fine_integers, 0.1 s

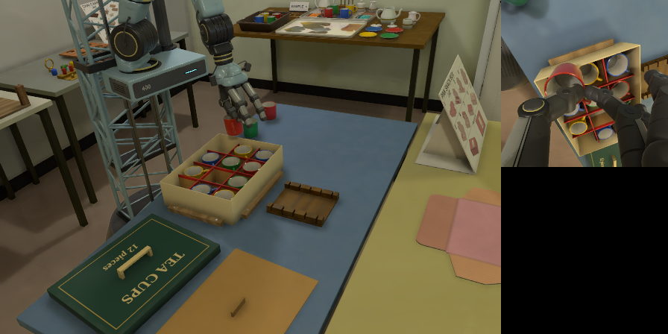R 538 51 176, 19 0 -98, 98 -4 19, 0, tips 0 -11 175, 30 95 176, 0 8 177, -30 95 176. Base. Camera 1525 -778 767, -64 56 -52, 69 72 -8
53787,5062,17643,21657,20835,2031,0,0,-1146,17473,3034,9521,17601,0,777,17712,-3034,9454,17623,0,0,0

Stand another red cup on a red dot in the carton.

52159,2656,16602,20157,22476,2165,0,0,885,16380,3034,9529,17594,0,-2470,15719,-3034,9494,17625,1,0,1
